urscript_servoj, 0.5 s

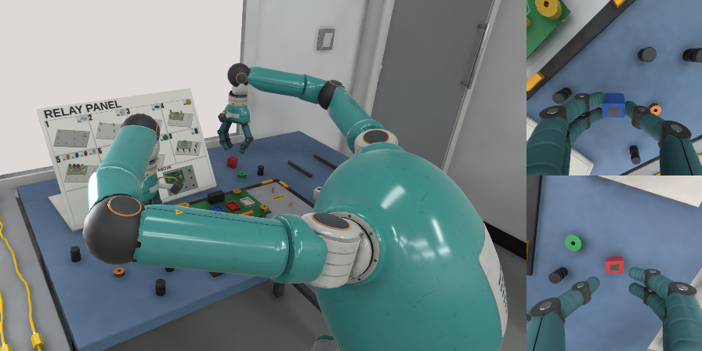R joints 110 82 -65 92 100 -98 45, 547 -326 71, 1 1 -100, 99 -14 1, 37, tips 0 -28 145, 12 26 146, -12 27 146. L joints 121 72 -74 106 104 -93 -9, 503 184 67, 1 -1 -100, -32 95 -1, 22, tips 0 19 145, 12 -19 146, -12 -19 146. Torso joints 351. Base. Camera -17 804 623, 33 -82 -46, -91 -41 8
servoj([1.9215, 1.4331, -1.1345, 1.6116, 1.7408, -1.7146, 0.7939]) # right
rq_move(180) # right
set_thumb([0.000, -0.028, 0.145]) # right
set_index([0.012, 0.026, 0.146]) # right
set_middle([-0.012, 0.027, 0.146]) # right
servoj([2.1137, 1.2561, -1.2958, 1.8549, 1.8109, -1.6167, -0.1580]) # left
rq_move(211) # left
set_thumb([0.000, 0.019, 0.145]) # left
set_index([0.012, -0.019, 0.146]) # left
set_middle([-0.012, -0.019, 0.146]) # left
set_torso([0.351])
set_base([0.000, 0.000, 0.0000])

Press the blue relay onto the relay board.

servoj([1.9229, 1.4337, -1.1339, 1.6115, 1.7412, -1.7159, 0.7939]) # right
rq_move(181) # right
set_thumb([0.000, -0.027, 0.145]) # right
set_index([0.012, 0.027, 0.146]) # right
servoj([2.2736, 1.0063, -1.3327, 1.8636, 1.8905, -1.6092, 0.4973]) # left
rq_move(242) # left
set_thumb([0.000, -0.003, 0.134]) # left
set_index([0.012, -0.001, 0.139]) # left
set_middle([-0.012, -0.001, 0.139]) # left
set_base([0.000, 0.000, -0.0001])
